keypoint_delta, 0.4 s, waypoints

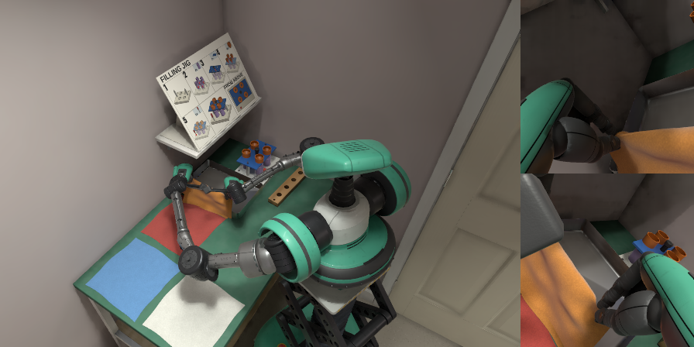R -123 1158 1051, -18 97 19, -3 -19 98, 0, tips 14 39 126, 16 52 126, 6 45 63, -10 43 56, -22 42 51. L -281 1157 1148, 2 88 47, -3 47 -88, 0, tips 14 -38 126, 16 -53 126, 6 -45 63, -10 -43 56, -22 -42 50. Base. Camera 1273, 1 70 71, 100 -1 0

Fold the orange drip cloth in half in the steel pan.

R520516534500500500500501500t502515495i502487496m500500500r500500500l500500500 L520516533499500501499500501t501485494i502514495m500500500r500500500l501500501 B500500500
